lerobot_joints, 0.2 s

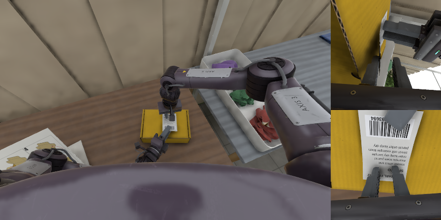R joints 78 10 -109 76 -66 -7 146, 465 -20 875, 1 0 -100, -17 98 0, 20. L joints 24 31 -111 93 67 -12 -48, 377 -15 891, 85 -50 -18, 21 0 98, 22. Torso joints 843. Base. Head 0 60. Camera 118 0 1538, 50 0 -87, 0 -100 0
{"right_j1.pos": 77.7, "right_j2.pos": 10.5, "right_j3.pos": -109.0, "right_j4.pos": 76.3, "right_j5.pos": -66.4, "right_j6.pos": -7.3, "right_j7.pos": 146.4, "right_grip.pos": 19, "left_j1.pos": 24.4, "left_j2.pos": 30.8, "left_j3.pos": -110.7, "left_j4.pos": 93.4, "left_j5.pos": 66.8, "left_j6.pos": -12.1, "left_j7.pos": -48.0, "left_grip.pos": 20, "t1.pos": 843.1, "forward.pos": 0.0, "left.pos": 0.0, "turn_left.pos": 0.0, "pan.pos": 0.1, "tilt.pos": 59.9}

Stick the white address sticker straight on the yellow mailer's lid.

{"right_j1.pos": 76.8, "right_j2.pos": 10.1, "right_j3.pos": -109.5, "right_j4.pos": 74.9, "right_j5.pos": -65.7, "right_j6.pos": -6.9, "right_j7.pos": 145.5, "right_grip.pos": 19, "left_j1.pos": 24.5, "left_j2.pos": 30.9, "left_j3.pos": -110.6, "left_j4.pos": 93.6, "left_j5.pos": 66.6, "left_j6.pos": -12.2, "left_j7.pos": -48.0, "left_grip.pos": 20, "t1.pos": 842.3, "forward.pos": 0.0, "left.pos": 0.0, "turn_left.pos": 0.0, "pan.pos": 0.1, "tilt.pos": 59.9}
